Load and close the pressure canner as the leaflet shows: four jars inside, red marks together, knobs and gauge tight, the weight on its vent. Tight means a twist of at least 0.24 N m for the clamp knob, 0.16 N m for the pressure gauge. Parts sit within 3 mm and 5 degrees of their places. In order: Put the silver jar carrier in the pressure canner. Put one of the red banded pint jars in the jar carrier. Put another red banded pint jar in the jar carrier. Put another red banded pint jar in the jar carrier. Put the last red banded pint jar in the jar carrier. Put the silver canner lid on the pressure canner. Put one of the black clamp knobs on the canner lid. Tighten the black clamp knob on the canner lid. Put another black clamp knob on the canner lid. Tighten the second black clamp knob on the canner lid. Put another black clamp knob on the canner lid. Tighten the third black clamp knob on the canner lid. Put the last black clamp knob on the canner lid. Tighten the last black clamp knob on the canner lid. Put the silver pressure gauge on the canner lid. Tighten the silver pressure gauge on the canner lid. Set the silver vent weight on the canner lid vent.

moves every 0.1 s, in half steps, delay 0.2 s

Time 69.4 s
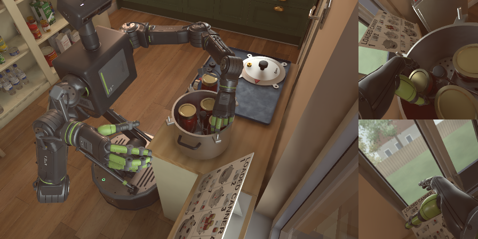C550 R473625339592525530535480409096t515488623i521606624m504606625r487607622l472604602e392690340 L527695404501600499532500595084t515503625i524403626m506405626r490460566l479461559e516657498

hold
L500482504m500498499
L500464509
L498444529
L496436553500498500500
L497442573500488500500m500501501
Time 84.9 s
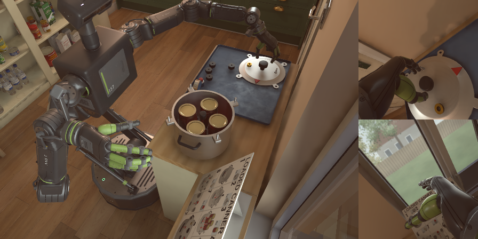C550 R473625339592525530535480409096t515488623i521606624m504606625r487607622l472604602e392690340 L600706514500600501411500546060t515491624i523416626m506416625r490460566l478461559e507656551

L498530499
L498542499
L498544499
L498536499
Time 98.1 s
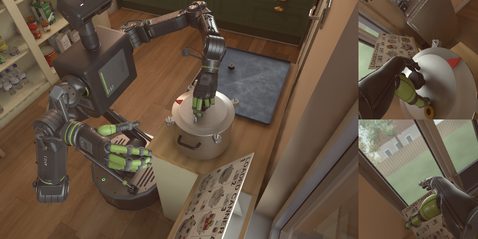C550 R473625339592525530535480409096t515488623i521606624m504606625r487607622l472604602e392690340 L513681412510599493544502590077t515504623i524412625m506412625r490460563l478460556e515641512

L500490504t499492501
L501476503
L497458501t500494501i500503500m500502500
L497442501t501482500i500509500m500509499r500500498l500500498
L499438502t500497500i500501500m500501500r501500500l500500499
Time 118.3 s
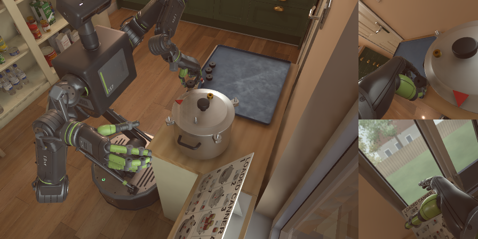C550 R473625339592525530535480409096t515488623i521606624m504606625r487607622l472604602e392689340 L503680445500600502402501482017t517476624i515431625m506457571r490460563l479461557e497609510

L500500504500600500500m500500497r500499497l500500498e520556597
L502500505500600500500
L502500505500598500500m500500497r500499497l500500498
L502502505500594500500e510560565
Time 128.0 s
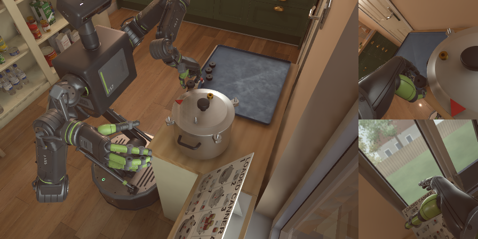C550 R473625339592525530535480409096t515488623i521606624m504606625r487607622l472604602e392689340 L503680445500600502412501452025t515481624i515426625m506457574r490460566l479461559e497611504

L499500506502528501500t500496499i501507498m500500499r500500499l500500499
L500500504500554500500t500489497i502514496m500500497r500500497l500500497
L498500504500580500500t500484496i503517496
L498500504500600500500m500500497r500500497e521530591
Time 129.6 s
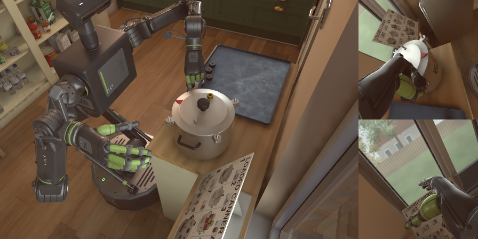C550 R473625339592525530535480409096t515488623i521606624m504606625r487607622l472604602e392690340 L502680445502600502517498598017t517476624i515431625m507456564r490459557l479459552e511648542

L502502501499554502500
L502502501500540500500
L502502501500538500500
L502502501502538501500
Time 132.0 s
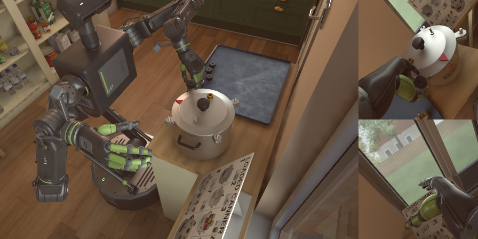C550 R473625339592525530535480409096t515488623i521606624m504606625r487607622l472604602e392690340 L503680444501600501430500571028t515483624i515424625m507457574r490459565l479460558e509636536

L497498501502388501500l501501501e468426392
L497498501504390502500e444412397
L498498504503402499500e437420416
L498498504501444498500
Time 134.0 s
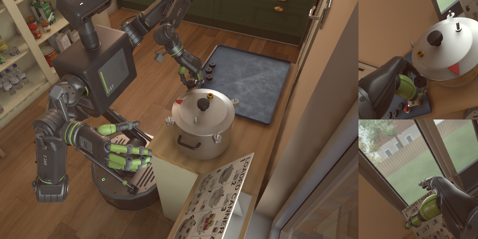C550 R473625339592525530535480409096t515488623i521606624m504606625r487607622l472604602e392689340 L503681445500600503412499547018t516477624i515431625m507456569r490460561l479460555e503621530

L501500503499592502500t499485497i502514497m500500497r500499498l500499498
L501500503499590502500t499484496i502516495m500500497r500499498e518568521
L503500504499592502500m500499498l500499499e530586498
L503502504501594503500r500499499l500499499e539596471
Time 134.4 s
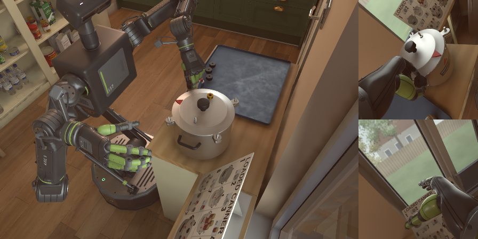C550 R473625339592525530535480409096t515488623i521606624m504606625r487607622l472604602e392690340 L503681445502600502466498594017t516476624i515431625m507456565r490459558l479460552e505634544

L501502503501602503500r500499499
L501502503501604503500
L501502503501580503500
L499500502501552503500
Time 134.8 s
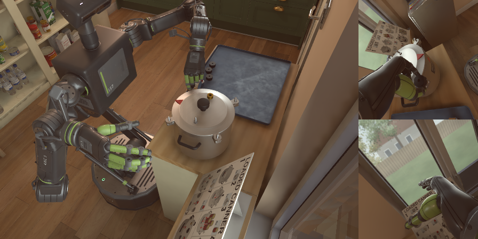C550 R473625339592525530535480409096t515488623i521606624m504606625r487607622l472604602e392690340 L503680445502600501537499593017t517475624i515431625m507455563r490458556l478459551e512651539

L499500502502540501500
L499502502502538501500
L499500502502538501500t498486497i503517496r499499499
L499500502504534502500
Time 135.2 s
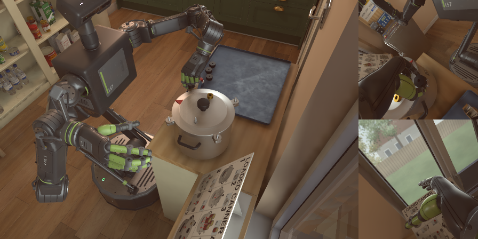C550 R473625339592525530535480409096t515488623i521606624m504606625r487607622l472604602e392690340 L503680444501600499575500567017t517475624i515431625m507455563r490458556l478459551e515655530

L499502502504522502500
hold
hold
L499500502500500500500t498489497i501513497
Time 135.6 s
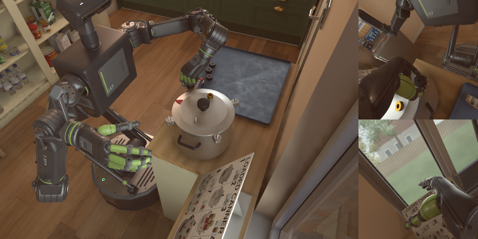C550 R473625339592525530535480409096t515488623i521606624m504606625r487607622l472604602e392690340 L503680444501600500588500548017t517475624i516431625m507455563r490457556l478458551e517656524

L499500502500494500500t499496499i500504499
L499498502500472500500t500501500i500499500
L500498500500444500500t500503500i500497500
L500498500500418500500t500504500i500495500e483486568
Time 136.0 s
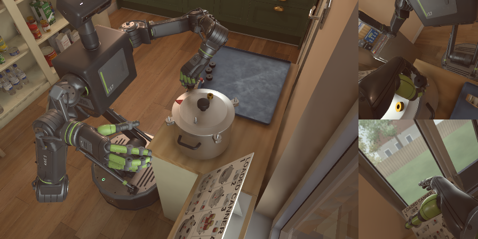C550 R473625339592525530535480409096t515488623i521606624m504606625r487607622l472604602e392690340 L503680444501600499587499548018t516476624i515431625m507455563r490457556l478458551e517656524

L498498504499400502500i500497500
L496496503497396501500t500503500m500500501r500500501l500500501
L496496503497398501500i500499500m500501505r500502504l500501504
L497496501499402502500m500500506r501503505l500501503e481458526
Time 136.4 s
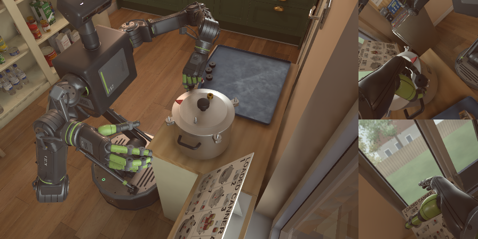C550 R473625339592525530535480409096t515488623i521606624m504606625r487607622l472604602e392690340 L503680444502600500556499583024t516479624i515426625m507455563r490457556l478458551e514653536

L497496501499404502500m499500506r500502506l501502505
L499496502500402500500t499501500m499500506l501500503
L500498500500400500500r500500502l500500503
L498498499500398500500m500500503r500500502l500500502
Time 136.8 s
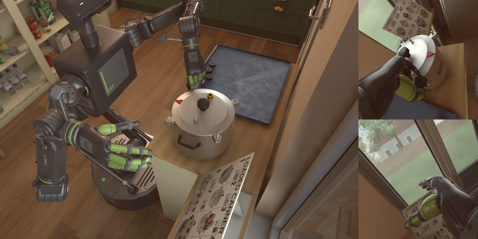C550 R473625339592525530535480409096t515488623i521606624m504606625r487607622l472604602e392690340 L503680444501600501476499597026t516482624i515425625m507456569r490460561l478460555e510645543

L497498501500394500500r500500502e500436416
L499498502500390500500m500500501r500500502
L499498502500388500500r500500502l501500501e483430393
L497498501502390501500e457406395
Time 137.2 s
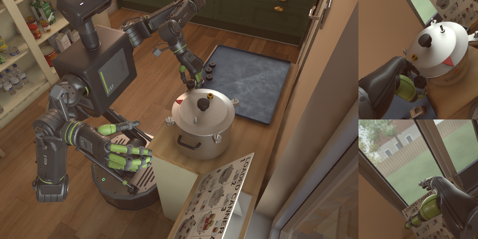C550 R473625339592525530535480409096t515488623i521606624m504606625r487607622l472604602e392690340 L503680444500600501415500553027t515482624i515425625m506456574r490460564l478460558e510634530

L496498503504390500500e429390400
L496496503503406499500l500501501e435420419
L498494504501446498500
L500498504
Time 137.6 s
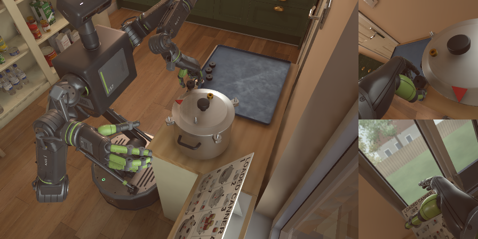C550 R473625339592525530535480409096t515488623i521606624m504606625r487607622l472604602e392690340 L503681445500600502403500474027t515482624i515425625m506456574r490460566l479460559e501615509

hold
hold
L499498502t500491500i500509500
L499498502t500488500i500511500
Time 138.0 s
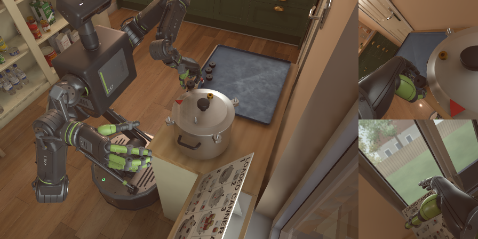C550 R473625339592525530535480409096t515488623i521606624m504606625r487607622l472604602e392689340 L503680445500600503413502452027t515482624i515425625m506456574r490460566l479461560e497611504

L500500504t500489500i500512500
L499500506499506502500t500500499i500503499
L499502506499528502500t501493498i501509497m500500498r500499498l500499498
L500502504500554500500t501486496i502515495m500500497r500500497l501500497
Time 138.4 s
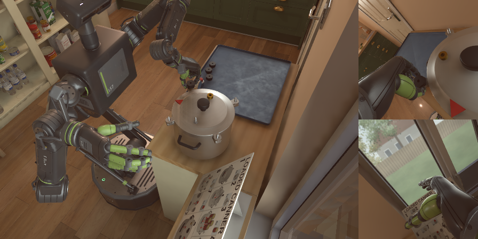C550 R473625339592525530535480409096t515488623i521606624m504606625r487607622l472604602e392689340 L503680445501600503412502452018t515476625i515430626m506456574r490460566l479461560e497611504

L498500504500580500500t500484496i502516495m500500497r500500497l501500497e514514567
L498500504500600500500t499483496i502516496m500500497r500500497l501499497
L500500504500610500500m500500497r500500497l501500497
L501500503500610500500m500500497r500500497l500500498e522558607
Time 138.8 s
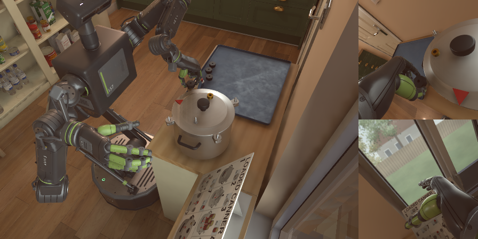C550 R473625339592525530535480409096t515488623i521606624m504606625r487607622l472604602e392689340 L503681445500600503401500487017t516476624i515432625m506456571r490460563l479461557e500613513

L501500503500606500500m500500497r500500497l500500498
L501500503499602502500
L503500504499598502500m500500497r500499497l500499498
L503500504497592501500e507556547
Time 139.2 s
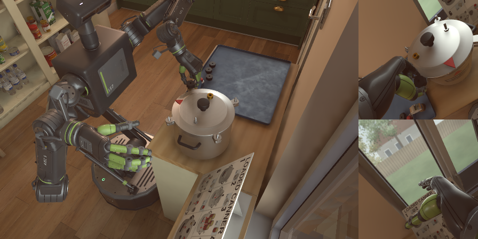C550 R473625339592525530535480409096t515488623i521606624m504606625r487607622l472604602e392689340 L503681445501600503422499563017t516476624i515432625m506456568r490460560l479460554e504625534

L503500504497590501500m500500497l500499498e514564524
L504502505500592500500e529584502
L504502505502596501500t498484496m500499498r500499499l500499499e538596473
L503502504501602503500
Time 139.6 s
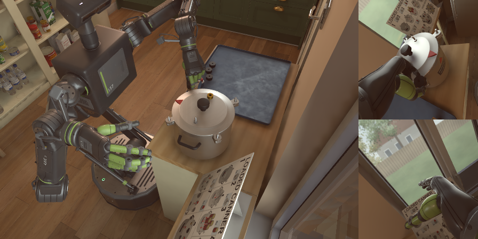C550 R473625339592525530535480409096t515488623i521606624m504606625r487607622l472604602e392690340 L503680445501600502474498597017t516476624i515432625m506456565r490459557l479459552e507638544

L504504502501602503500
L504502502501582503500i503517495r499498499
L504502502501554503500
L501502503501540503500
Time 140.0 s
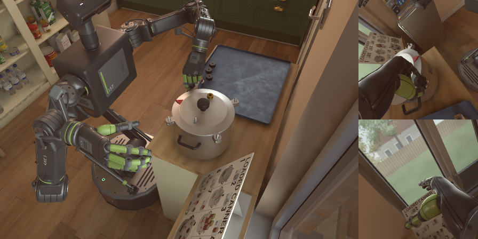C550 R473625339592525530535480409096t515488623i521606624m504606625r487607622l472604602e392689340 L503680445502600501553499585017t517475624i515431625m506455563r490458556l478458551e514653536

L501502503502536501500
L502502501502538501500
L502502501502536501500
L502502501500520500500
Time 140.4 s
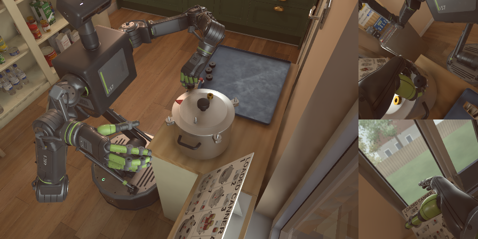C550 R473625339592525530535480409096t515488623i521606624m504606625r487607622l472604602e392689340 L503680445501600500579499561017t515475624i516431625m506455563r490457556l478458551e516655528

L502502501500506500500
hold
L502502501502500501500
Lt499488497i501513497
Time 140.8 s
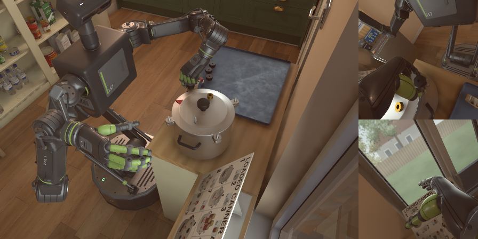C550 R473625339592525530535480409096t515488623i521606624m504606625r487607622l472604602e392690340 L503680445501600500588500547017t515475624i516431625m506455563r490457556l478458551e517656524

L500500500t499496499i500504499
L500500500500494500500t500501500i500499500
L501500498498472499500t500503500i500497500
L501498498498444499500t500505500i500495500
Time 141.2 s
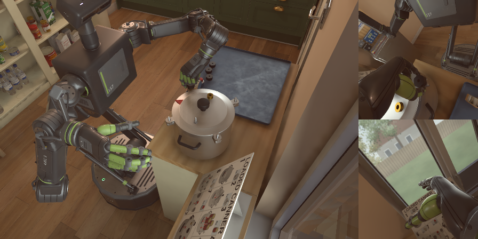C550 R473625339592525530535480409096t515488623i521606624m504606625r487607622l472604602e392690340 L503680445500600500588500547018t515476624i516431625m506455563r490457556l478458551e517656523

L499496502500418500500e483484568
L498496504499400502500i500498500m500500502r500501501l500501501
L498496504497396501500i500499500m500501506r500501502
L499496502497398501500t500501500m500502507r500502506l501502505
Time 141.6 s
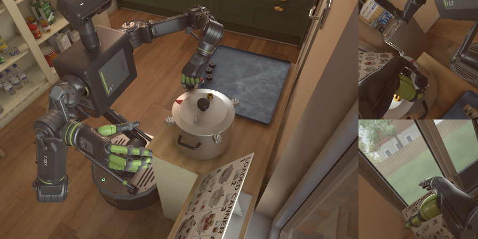C550 R473625339592525530535481409096t515488623i521606624m504606625r487607622l472604602e392690340 L503680444501600500564499577025t515480624i516426625m506455563r490457556l478458551e515655532

L499496502499400502500i499499500m500501507r500501504l501501504e481460526
L497496501499402502500m500500505r500501507l501502504
L497496501500404500500m500499504l501501503
L498498499500402500500r500501503
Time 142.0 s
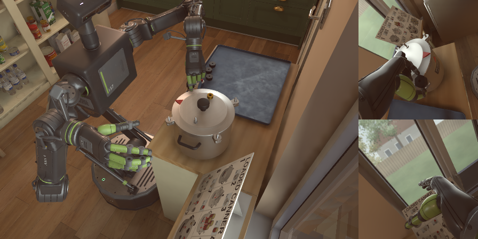C550 R473625339592525530535480409096t515488623i521606624m504606625r487607622l472604602e392690340 L503680444501600501493499600026t515481624i516425625m506457570r490459561l478460555e510648543

L500498500500398500500r500500502l500500502e503442436
L499498502500392500500m500500501
L499498502500406500500
L499498502501450498500l500499501
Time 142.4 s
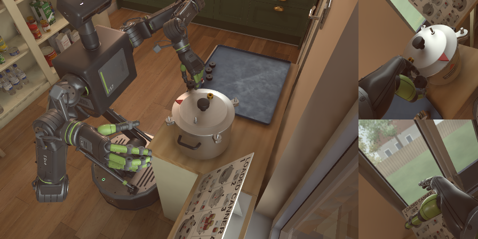C550 R473625339592525530535480409096t515488623i521606624m504606625r487607622l472604602e392689340 L503680444500600501428499570026t515482624i515424625m506456574r490460565l479461558e510638535

L499498502501484498500
hold
hold
L498500504502502501500t499496500i500504500
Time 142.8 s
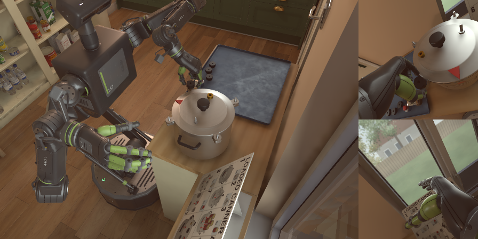C550 R473625339592525530535481409096t515488623i521606624m504606625r487607622l472604602e392689340 L503680444501600501406501533026t515482624i515424625m506456574r490460566l478461559e510631524

L498500504
Lt500496500i500505500
Lt500501500i500504500
L500498504500502500500i500504500
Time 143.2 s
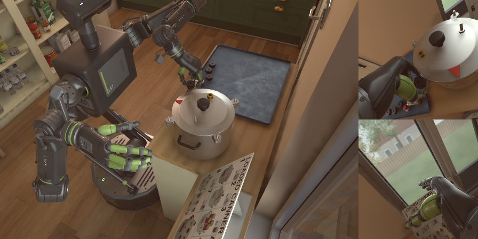C550 R473625339592525530535480409096t515488623i521606624m504606625r487607622l472604602e392690340 L503680444501600502406500533023t515479624i515427625m506456574r490460566l478461560e510631524

L500498504500506500500i500505500
L500500504500526500500i500505500
L498500504500552500500t501488498i501511497m500500499r500500499l501500499e500524550
L498498504499578502500t502479496i503519494m500500497r500500497l501500497
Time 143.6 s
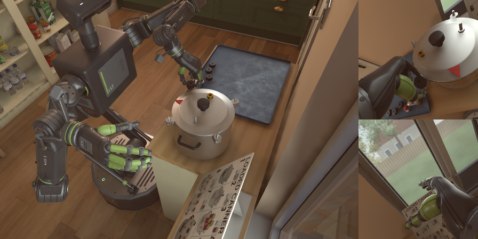C550 R473625339592525530535480409096t515488623i521606624m504606625r487607622l472604602e392690340 L503680445501600502406500535022t515480624i515431625m506456574r490460566l478461560e510632525

L498498504499596502500t502477494i504522492
L498498504500600500500t502475493i505525491m500500497r500500497l501500497
L499498502500598500500t502471490i505530487m500500497r500500497l501500498
L499498502499598502500t502468488i504533485m500500497l500500498
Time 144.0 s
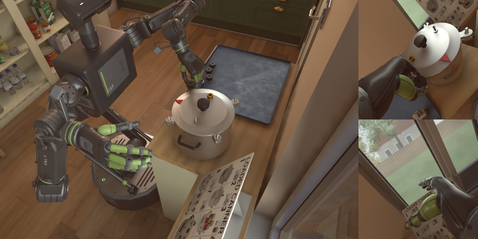C550 R473625339592525530535480409096t515488623i521606624m504606625r487607622l472604602e392689340 L503681445500600502438499578017t516477624i515433625m506456572r490460564l479461557e510640538

L498500504497596501500m500500497r500500497l500500498e511550497
L498498504497584501500m500500497l500500498
L498498504500568500500m500500497r500499497l500499498
L498498504500554500500
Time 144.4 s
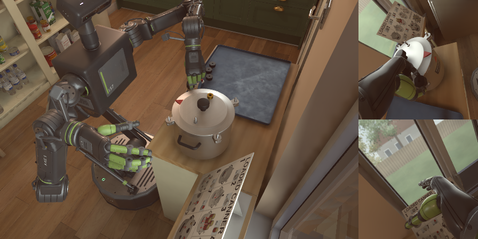C550 R473625339592525530535480409096t515488623i521606624m504606625r487607622l472604602e392689340 L503680444501600501505499600016t517476624i515433625m506456568r490460561l479460555e511651542

L498500504500546500500t498469488i506533485m500500497r500499498l500499498
L498498504500540500500
L498498504500534500500
L498498504500522500500t496469488m500499499r500499499l500499499
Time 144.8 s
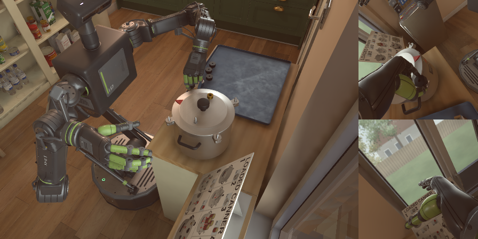C550 R473625339592525530535481409096t515488623i521606624m504606625r487607622l472604602e392689340 L503680444501600500547499588016t520475624i515433625m507456565r490459558l478459552e514655536

L497498505500510500500
hold
Lt495469488r499499499
hold
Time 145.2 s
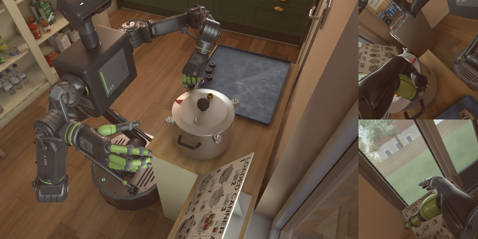C550 R473625339592525530535481409096t515488623i521606624m504606625r487607622l472604602e392689340 L503680444501600500561499579016t520475624i515433625m507455563r490458557l478458551e515656533

L498498504500508500500
L498498504500520500500t494469488
L498500504500526500500
L498500504500528500500
L498498504500522500500t493469488
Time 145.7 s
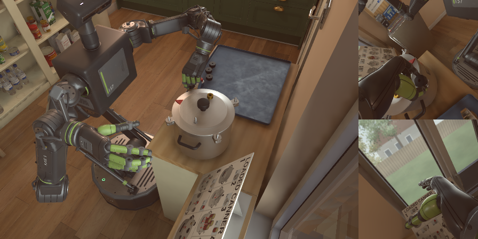C550 R473625339592525530535480409096t515488623i521606624m504606625r487607622l472604602e392689340 L503680444501600500566500575016t520475624i515432625m507455563r490457556l478458551e515657532

hold
hold
Lt496478493i504525491
Lt498493499i502508499
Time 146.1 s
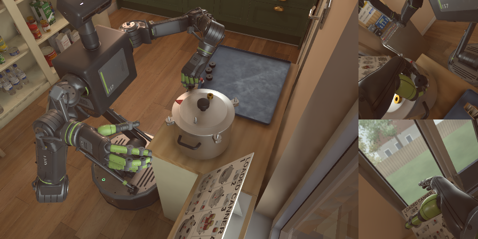C550 R473625339592525530535480409096t515488623i521606624m504606625r487607622l472604602e392689340 L503680444501600500575500566016t520475624i515432625m507455563r490457556l478458551e516658528

Lt500501500i500499500
Lt499503500i500497500
L498500504t499505500i500495500m500500501r500500501
Lt496508500i500492500m500501505r500502503l500501501
Lt496506500i501494500m500502507r500502506l501502505
Lt496503500m500501507r500501504l500502504
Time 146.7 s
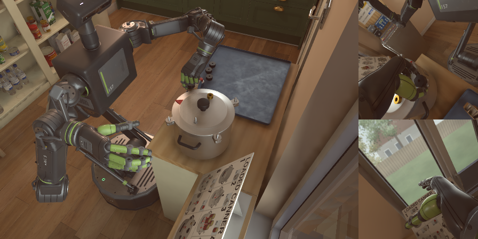C550 R473625339592525530535480409096t515488623i521606624m504606625r487607622l472604602e392689340 L503680444501600500576500565022t521478624i514428625m507455563r490457556l478458551e516658528

Lm500500506r500500503l501501506
Lr500500502
Lt499500500m500500503l501500504
Lr500500502l500500502
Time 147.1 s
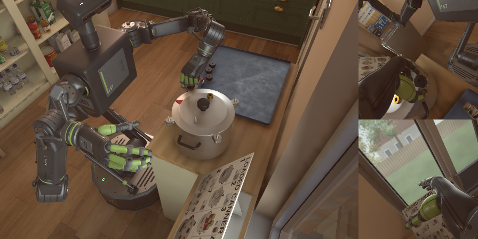C550 R473625339592525530535480409096t515488623i521606624m504606625r487607622l472604602e392689340 L503680444501600500576500565029t516484624i515422625m507457571r490459561l478460556e516658528

Lr500500502
L499494502r500500502
L499484502r500500502
L499470502e499478493
L499458502
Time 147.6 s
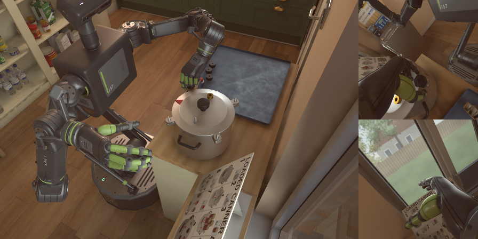C550 R473625339592525530535480409096t515488623i521606624m504606625r487607622l472604602e392690340 L503680444501600500576500565030t515484624i515422625m506457574r490459564l478461559e516658528

L498452504
L498462504
L501476503
L501488503
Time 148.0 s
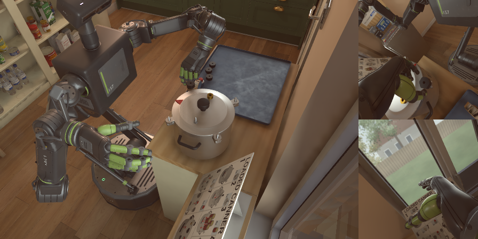C550 R473625339592525530535480409096t515488623i521606624m504606625r487607622l472604602e392689340 L503672444501600500576500565030t515484624i515422625m506457574r490459566l478461559e516653527

hold
hold
B500498498
B501490487
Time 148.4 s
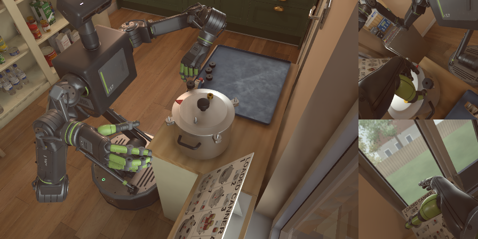C550 R473625339592525530535480409096t515488623i521606624m504606625r487607622l472604602e392689340 L503669444501600500576499565030t515484624i515422625m506457574r490459566l478461559e516652526

B502476470
B502463455
B502458451
B503463456
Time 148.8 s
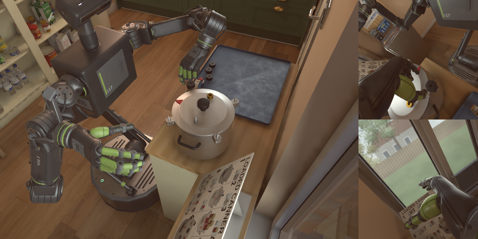C550 R467625334593525526532480407096t515488623i521606624m504606625r487607622l472604602e385690336 L501669438500600499578500562030t515484624i515422625m506457574r490459566l478461559e516652517

B502476471
hold
hold
hold
